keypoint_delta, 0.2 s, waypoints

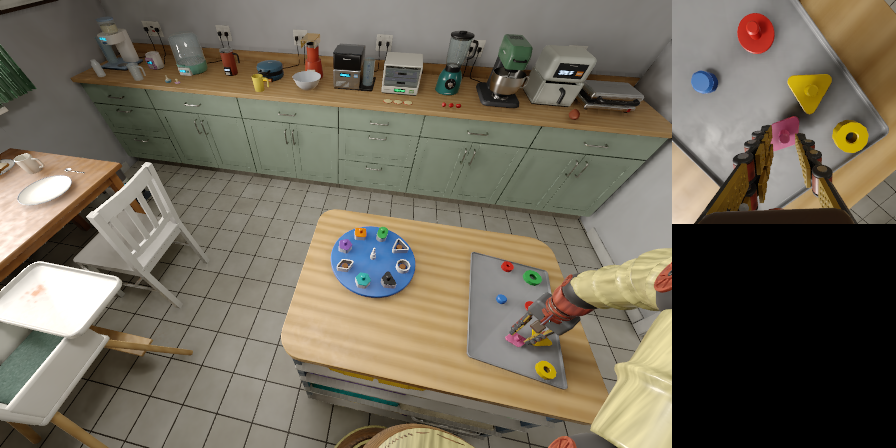R 574 856 305, 0 100 0, 55 0 -84, 30. Base. Camera 916, 0 75 66, 100 0 0

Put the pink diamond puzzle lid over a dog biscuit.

R500516500511500483489499516 B500500500
